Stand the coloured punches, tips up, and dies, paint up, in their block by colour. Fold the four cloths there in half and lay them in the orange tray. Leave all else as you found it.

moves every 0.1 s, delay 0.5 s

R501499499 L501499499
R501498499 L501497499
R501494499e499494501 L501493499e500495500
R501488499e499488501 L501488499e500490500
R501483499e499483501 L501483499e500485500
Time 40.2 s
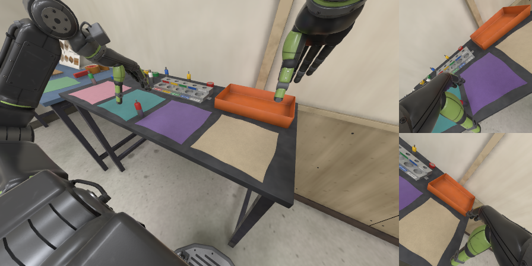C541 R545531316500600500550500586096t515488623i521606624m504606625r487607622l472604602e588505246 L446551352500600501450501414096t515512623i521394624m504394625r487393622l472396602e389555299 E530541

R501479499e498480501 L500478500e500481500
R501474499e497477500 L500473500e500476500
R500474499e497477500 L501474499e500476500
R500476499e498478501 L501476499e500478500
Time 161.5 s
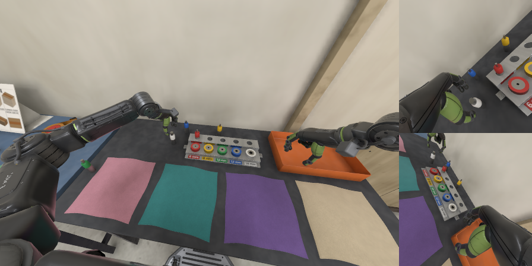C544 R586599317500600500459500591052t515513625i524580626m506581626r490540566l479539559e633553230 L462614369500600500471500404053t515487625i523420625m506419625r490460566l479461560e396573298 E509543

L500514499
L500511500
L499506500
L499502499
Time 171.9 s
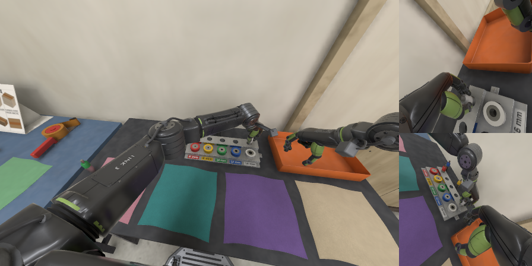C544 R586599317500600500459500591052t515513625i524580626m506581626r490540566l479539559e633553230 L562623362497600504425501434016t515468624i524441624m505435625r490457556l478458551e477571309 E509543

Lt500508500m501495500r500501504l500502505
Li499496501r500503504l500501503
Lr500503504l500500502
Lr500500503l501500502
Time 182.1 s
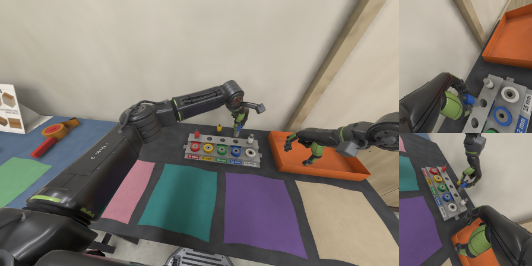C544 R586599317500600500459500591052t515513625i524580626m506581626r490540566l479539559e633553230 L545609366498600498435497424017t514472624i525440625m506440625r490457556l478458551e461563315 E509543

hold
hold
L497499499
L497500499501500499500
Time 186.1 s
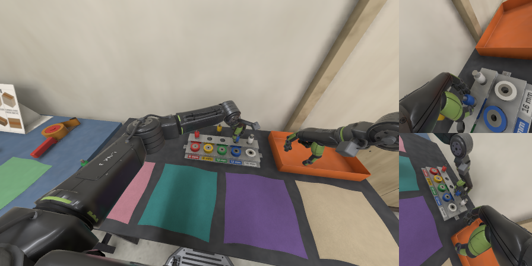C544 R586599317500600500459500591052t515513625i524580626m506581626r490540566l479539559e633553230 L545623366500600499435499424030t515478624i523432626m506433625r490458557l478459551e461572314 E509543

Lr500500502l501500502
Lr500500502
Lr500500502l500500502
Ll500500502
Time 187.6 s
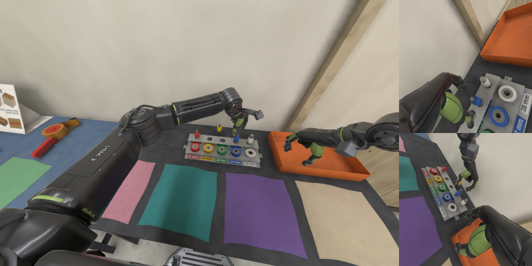C544 R586599317500600500459500591052t515513625i524580626m506581626r490540566l479539559e633553230 L541608364500600499437499422052t514487624i523420626m507420625r490460566l478460559e455564316 E509543

L455498479500493501500
L455498480500493500500
L454498480500492500500
L454499481500492500500
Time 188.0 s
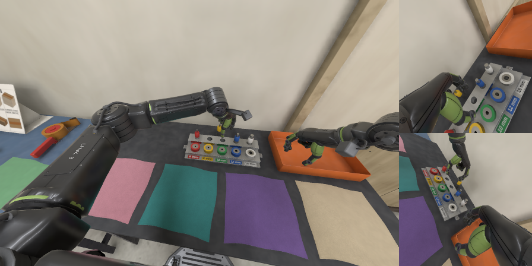C544 R586599317500600500459500591052t515513625i524580626m506581626r490540566l479539559e633553230 L524606356500600500446500416052t514487624i523420626m507420625r490460566l478460559e437562316 E509543

L453500484499491501500e463498484
L453500487499489501500e463497482
L452500490500488500500e464497479
L451500492500488500500
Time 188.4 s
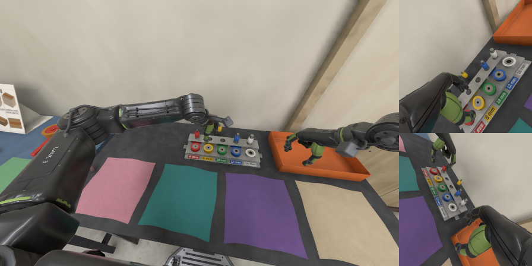C544 R586599317500600500459500591052t515513625i524580626m506581626r490540566l479539559e633554230 L505605348500600501456501410052t514487624i523420626m507420625r490460566l478460559e419563312 E509543

L451500493499488501500
L452500493499488501500
L452500492500488500500
L452500492500488500500
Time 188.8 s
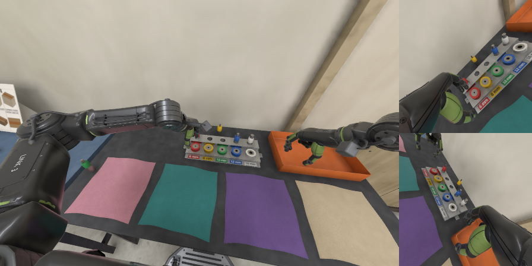C544 R586599317500600500459500591052t515513625i524580626m506581626r490540566l479539559e633554230 L485605342500600501471501404052t514487624i523420626m507420625r490460566l478460559e403562304 E509543

L452500493500488500500
L452500493499488501500
L452500493499488501500
L452500492500488500500
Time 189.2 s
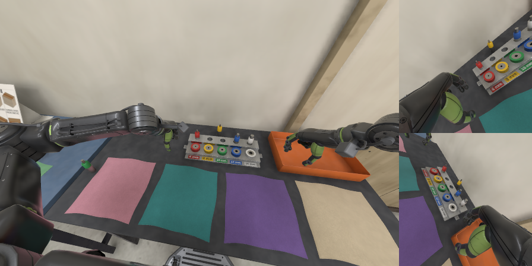C544 R586599317500600500459500591052t515513625i524580626m506581626r490540566l479539559e633554230 L465606339500600500488500401052t514487624i523420626m507420625r490460566l478460559e388562292 E509543

L452500492500488500500
L452500492500488501500
L452500493500487501500
L453500493500488500500
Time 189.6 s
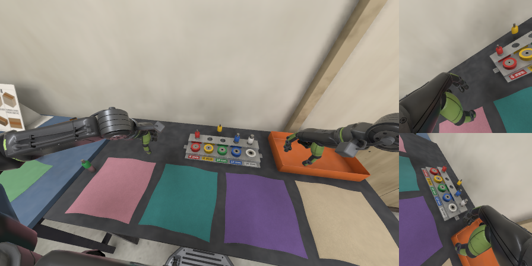C544 R586599317500600500459500591052t515513625i524580626m506581626r490540566l479539559e634554230 L444606336500600500507500400052t514487624i523420626m507420625r490460566l478460559e377561277 E509543

L453499494500489500500
L452499494500490500500e493496466
L452499495500492501500e495498468
L452499495500492501500e496499472
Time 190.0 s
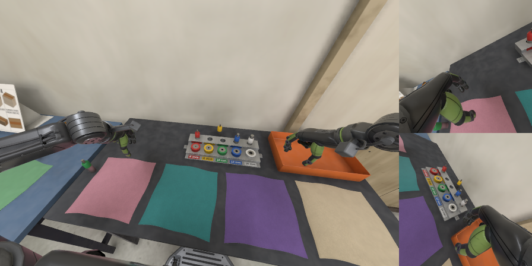C544 R587599318500600500459500591052t515513625i524580626m506581626r490540566l479539559e634554230 L423606333500600500525500403052t514487624i523420626m507420625r490460566l478460559e370559260 E509543

L452498496500492500500
L453500496500492500500
L456503496500493500500
L462506497500494500500
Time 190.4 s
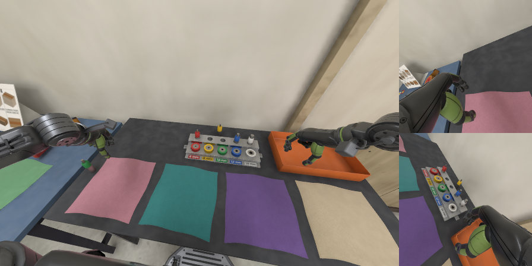C544 R587598318500600500459500591052t515513625i524580626m506581626r490540566l479539559e634553230 L403606330500600500539500408052t514487624i523420626m507420625r490460566l478460559e367556246 E509543

L476511497500496501500
L490513498500498501500
L497509499
hold
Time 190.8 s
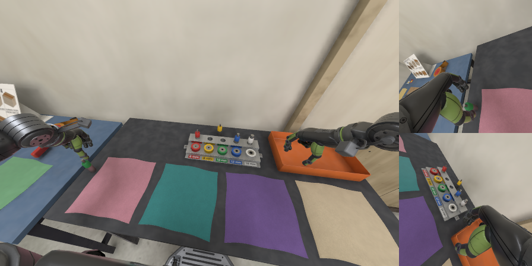C544 R587599318500600500459500591052t515513625i524580626m506581626r490540566l479539559e634554230 L383607328501600500549500413052t514487624i523420626m507420625r490460566l478460559e367555236 E509543

hold
hold
hold
L501499500
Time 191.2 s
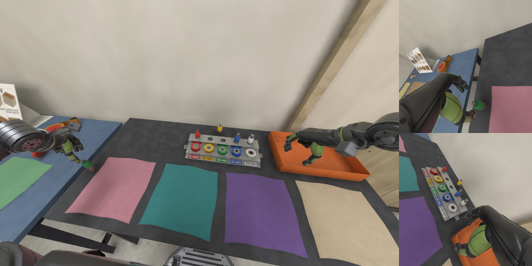C544 R587599318500600500459500591052t515513625i524580626m506581626r490540566l479539559e634554230 L376612328500600500552500415052t514487624i523420626m507420625r490460566l478460559e367555234 E509543

L502499500
L503500500
hold
L501499500
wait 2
L501501498
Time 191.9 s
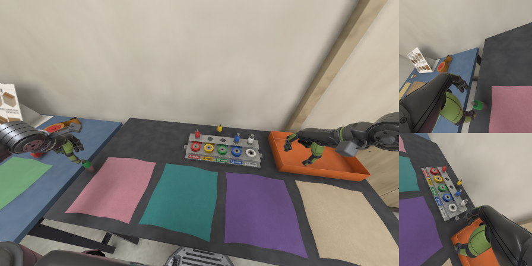C544 R587599318500600500459500591052t515513625i524580626m506581626r490540566l479539559e634554230 L376612328500600500553500415052t514487624i523420626m507420625r490460566l478460559e367555234 E509543

L501505497
L501509496
L501512496
L501513497
L500514499
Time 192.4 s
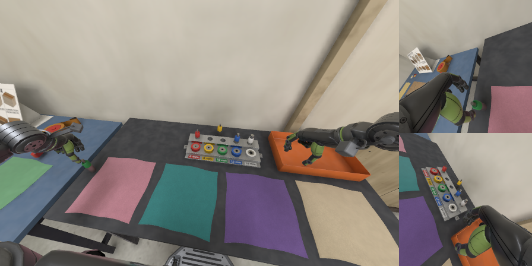C544 R587599318500600500459500591052t515513625i524580626m506581626r490540566l479539559e634554230 L376612328500600500552500415052t514487624i523420626m507420625r490460566l478460559e367555235 E509543

L500514500
L501514500
L501511500
L500508499
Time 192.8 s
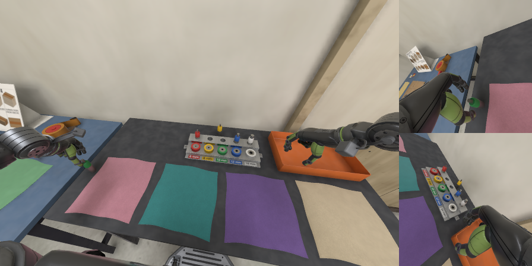C544 R587599318500600500459500591052t515513625i524580626m506581626r490540566l479539559e634554230 L377618326500600500552500415052t514487624i523420626m507420625r490460566l478460559e367554234 E509543

L500504499
hold
hold
Lt501495500i500503500m500504500
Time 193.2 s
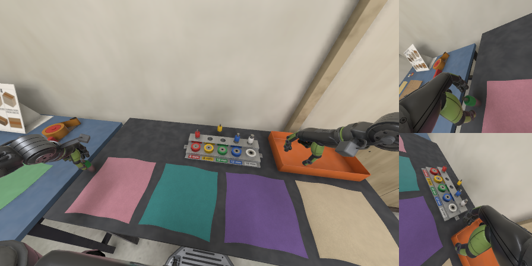C544 R587599318500600500459500591052t515513625i524580626m506581626r490540566l479539559e634553230 L377623327500600500552500415052t514487624i523420626m507420625r490460566l478460559e367554236 E509543

Lt501494500i500505500m500505500
Lt500494500i500505500m500505500
Lt500495500i500506500m500505500
Lt500496500i500506500m500505500
Lt500496500i500506500m500505500
Lt500496500i500506500m500505500
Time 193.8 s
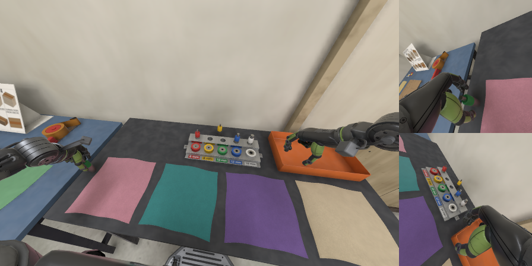C544 R587599318500600500459500591052t515513625i524580626m506581626r490540566l479539559e634554230 L377625326500600500552500415049t515485624i523421626m507421625r490460566l478460559e367555236 E509543

Lt500496500i500506500m500505500
Lt500495500i500506500m500505500
Lt500495500i500507500m500505500
Lt500495500i500507500m500505500
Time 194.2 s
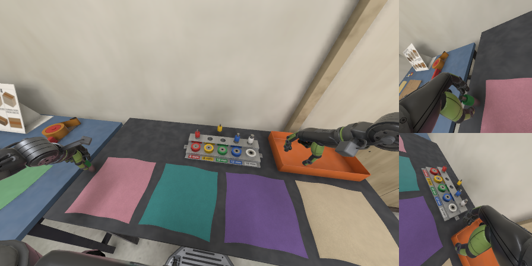C544 R587599318500600500459500591052t515513625i524580626m506581626r490540566l479539559e634554230 L377625326500600500552500415036t515479625i523428626m507428625r490460566l478460559e367555236 E509543

Lt500495500i500507500m500505500
Lt500497499i500503499m500501499
Lt501489497i499506498m500504498r500500498l501500499
Lt502480494i498509496m499507496r500500497l501500497
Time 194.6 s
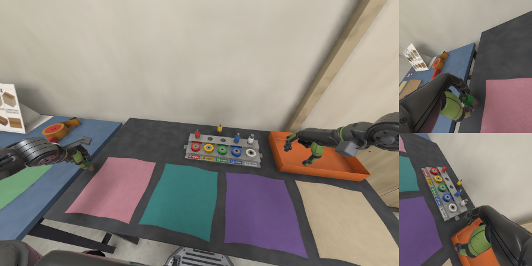C544 R587599318500600500459500591052t515513625i524580626m506581626r490540566l479539559e634554230 L377625326500600500552500415024t515474625i523436626m507434625r490460566l478460559e367555236 E509543

Lt502477493i498511496m499510496
Lr500500497
Lt502478493i498512496m500511496r500500497l501500498
Ll501500498
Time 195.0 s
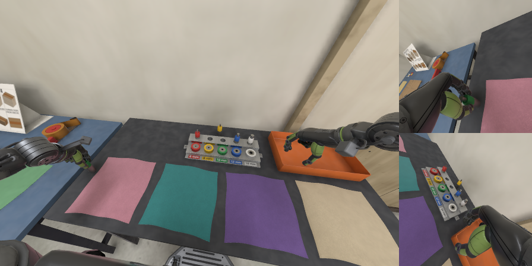C544 R587599318500600500459500591052t515513625i524580626m506581626r490540566l479539559e634553230 L377625326500600500553500415019t515472625i524439626m507437625r490459566l478460559e367555236 E509543

Lr500500497l500500498
Ll500500498
hold
L500490499m499510496r500499497l500499498
